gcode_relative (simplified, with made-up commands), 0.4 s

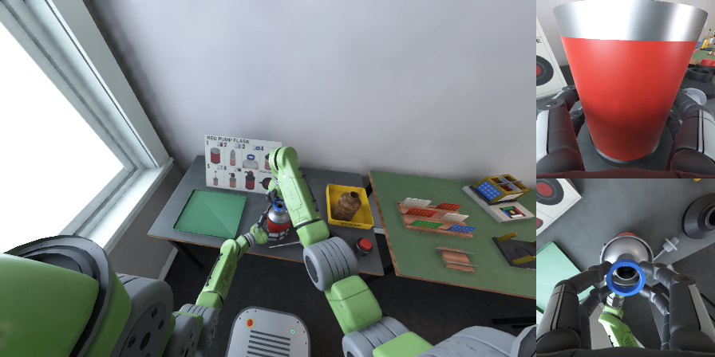R 527 31 215, 0 0 -100, -50 -87 0, 35, tips 20 -25 146, 18 26 146, -18 26 146, -18 -26 146. L 526 30 57, 71 -69 -13, -70 -71 0, 103, tips 18 60 148, 18 -59 147, -18 -59 147, -18 60 147. Base. Camera 110 13 852, 65 10 -75, 16 -99 0

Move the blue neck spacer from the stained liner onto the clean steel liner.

T1 G91 G1 X0.1 Y0.0 Z-3.8 A-0.1 B0.0 C-0.2 S20.0
T1 M100 (index) 1.0 0.0 0.9
T1 M100 (middle) 1.0 -0.1 0.5
T1 M100 (ring) 1.0 0.0 0.9
T2 G91 G1 X0.0 Y0.0 Z0.0 A0.0 B0.0 C0.0 S88.1
